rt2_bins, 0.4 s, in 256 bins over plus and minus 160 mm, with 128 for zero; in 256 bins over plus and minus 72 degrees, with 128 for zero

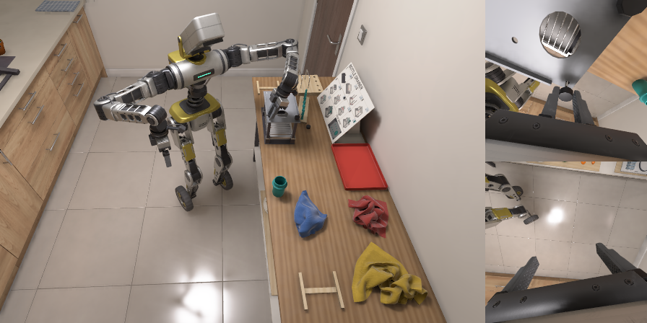R 420 -371 282, 0 0 -100, 97 -23 0, 110. L 401 216 212, -11 -32 -94, 95 -32 0, 26. Base. Camera 1291 -622 1238, -52 39 -76, 57 82 3

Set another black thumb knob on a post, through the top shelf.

0 128 128 128 128 128 128 0 128 129 121 128 128 128 218 128 128 128
